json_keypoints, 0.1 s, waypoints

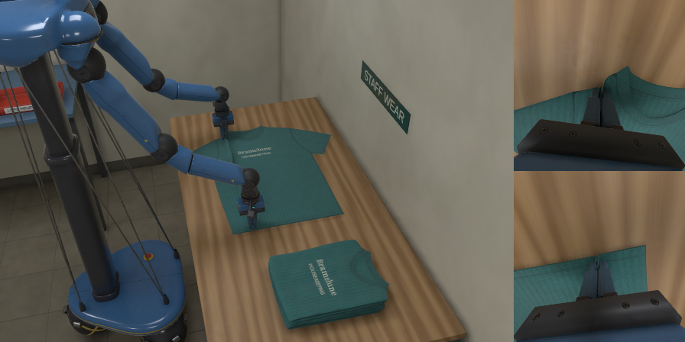R 542 -313 15, 1 0 -100, -100 0 -1, 6. L 537 305 14, 0 0 -100, 100 0 0, 7. Base. Camera 301 -1732 1389, 15 78 -61, 98 -21 -3
{"right": {"points": [540.9, -312.9, 134.6, 554.4, -312.6, 14.7, 528.7, -312.5, 14.6]}, "left": {"points": [536.9, 305.4, 134.4, 550.8, 304.9, 14.4, 523.6, 304.9, 14.3]}, "base": [0.0, 0.0, 0.000]}

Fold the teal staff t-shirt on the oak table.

{"right": {"points": [541.0, -312.9, 132.8, 554.1, -312.4, 12.7, 527.2, -312.3, 12.8]}, "left": {"points": [536.3, 305.7, 131.0, 549.3, 305.2, 11.0, 522.0, 305.2, 11.1]}, "base": [-0.1, 0.7, 0.000]}
